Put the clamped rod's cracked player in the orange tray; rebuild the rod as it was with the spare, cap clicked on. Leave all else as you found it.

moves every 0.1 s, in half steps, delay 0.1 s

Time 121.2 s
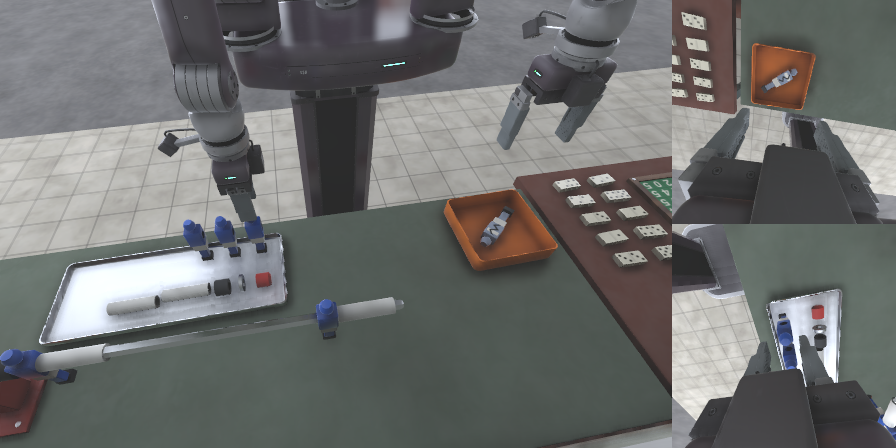C551 R461613352500600500517500402043e461488370 L583587364500600500401500484094e568470396

R500514500500500500494
R500528500
R500546500
R500558500e501552478 Le500500498
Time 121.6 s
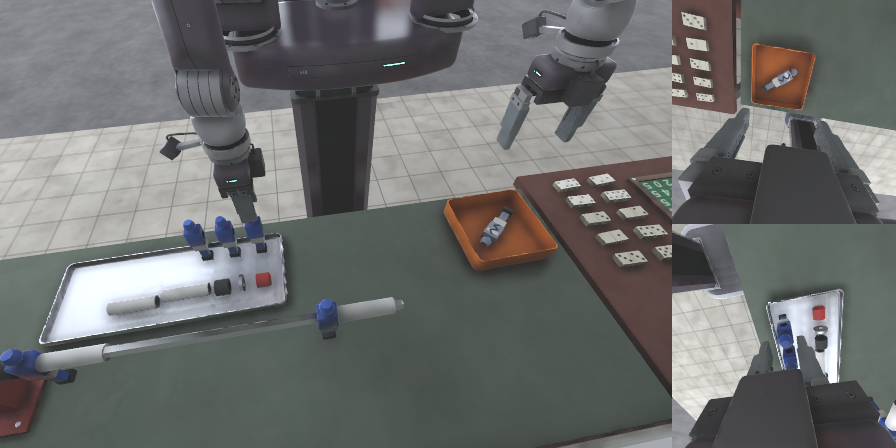C551 R461616351500600500517500402037e461492367 L583587364500600500401500484094e568470396

R500554498e501548486 Le500500496
R498538500e500534494 Le500500496
R498518502
hold
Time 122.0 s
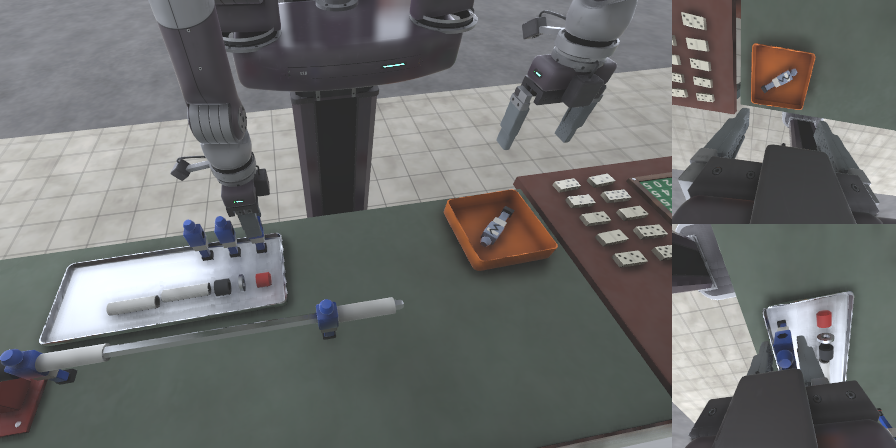C551 R461626351500600500517500402037e461500365 L583587364500600500401500484094e568470396

hold
R500502500500502500482
hold
hold
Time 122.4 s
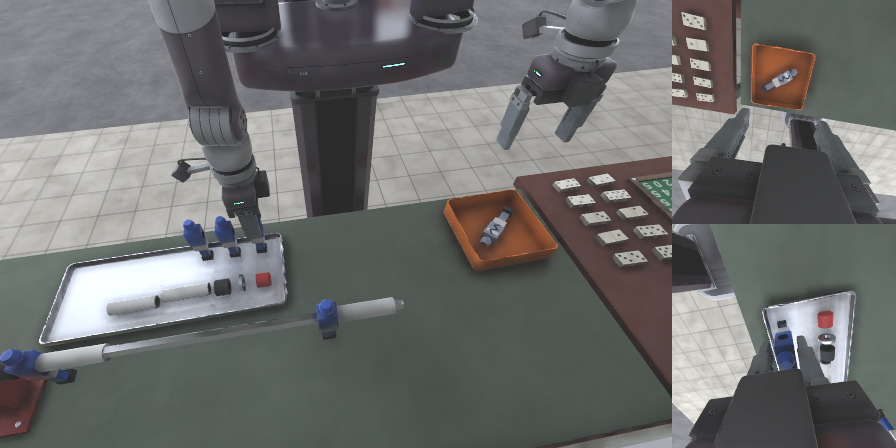C551 R461626351500600500517500401024e461500365 L583587364500600500401500484094e568470396

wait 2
R500500500498500500493
R500500500498500500504
hold
R500502502
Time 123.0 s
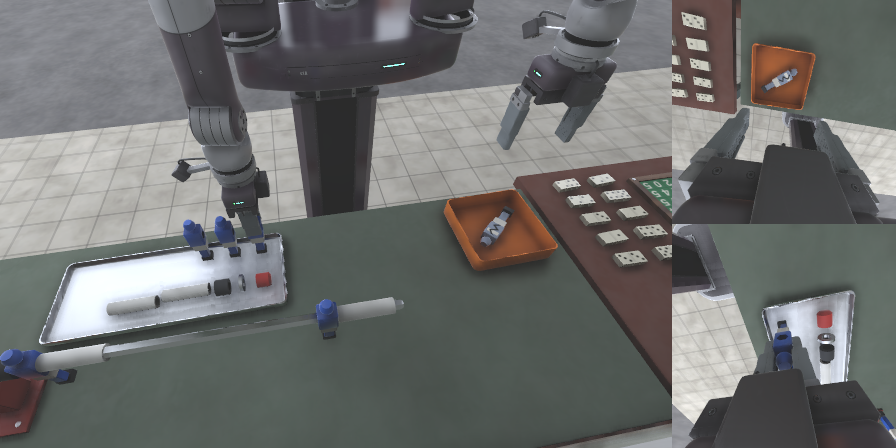C551 R461626351500600500517500401024e461500365 L583587364500600500401500484094e568470396

hold
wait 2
R502484502
R508466501
R524442496
